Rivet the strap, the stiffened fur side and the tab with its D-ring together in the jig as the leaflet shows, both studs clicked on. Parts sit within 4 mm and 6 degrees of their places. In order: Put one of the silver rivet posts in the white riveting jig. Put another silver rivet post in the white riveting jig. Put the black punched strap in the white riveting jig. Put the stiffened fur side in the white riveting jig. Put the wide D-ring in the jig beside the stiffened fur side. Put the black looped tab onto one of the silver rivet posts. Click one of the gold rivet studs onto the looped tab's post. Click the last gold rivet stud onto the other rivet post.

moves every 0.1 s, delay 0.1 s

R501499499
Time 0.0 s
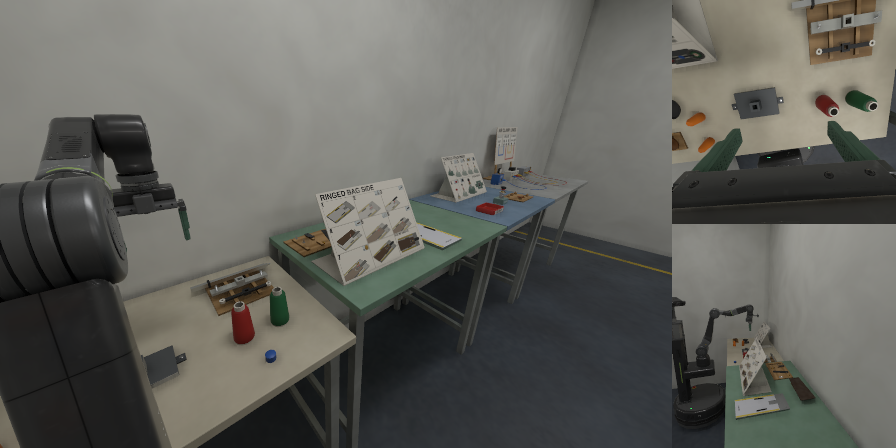C522 R401567378500600500582500558110e442526297 E456522

R500498499
R500495499e500496500
R500491499e500490500
R501486499e500485499
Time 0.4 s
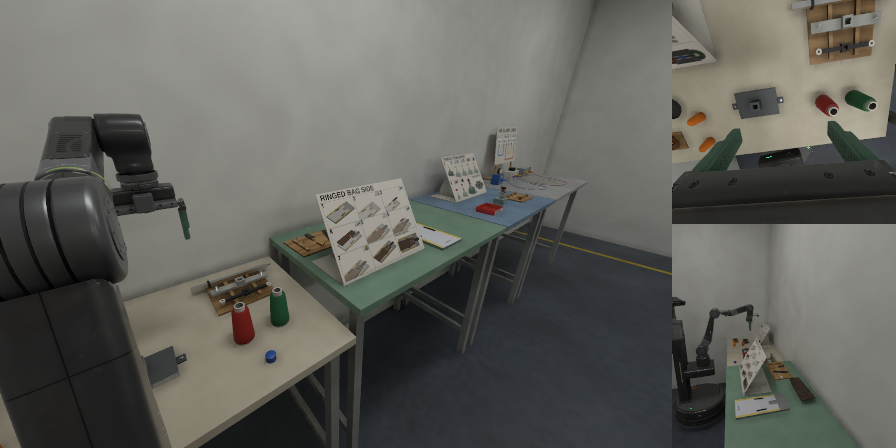C522 R401567378500600500582500558110e442526297 E456522

R501482499e500482499
R501478499e500480500
R500475499e500479500
R500473499e499479501
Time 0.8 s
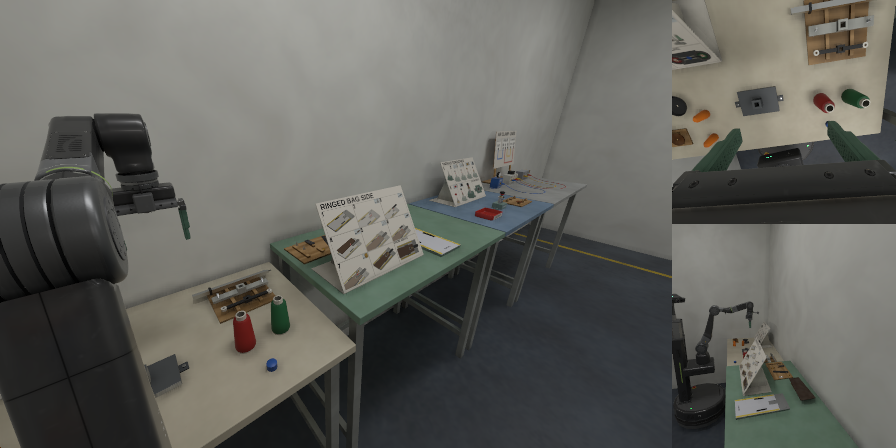C522 R401567378500600500582500558110e442526297 E456522

R501474498e500479500
R501477499e500479500
R500479499e500479500
R500479499e500479500
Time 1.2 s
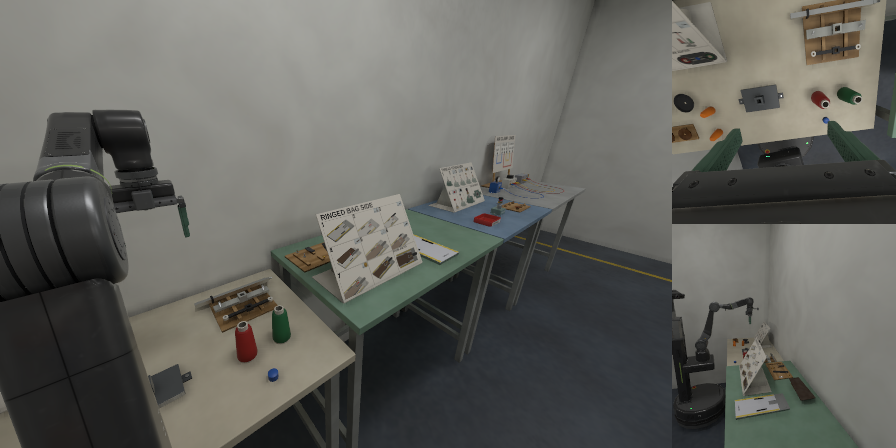C522 R401566378500600500582500558110e442526297 E456522

R501479499e500479499
R501478499e500479500
R500478499e500479500
R500478499e500479500
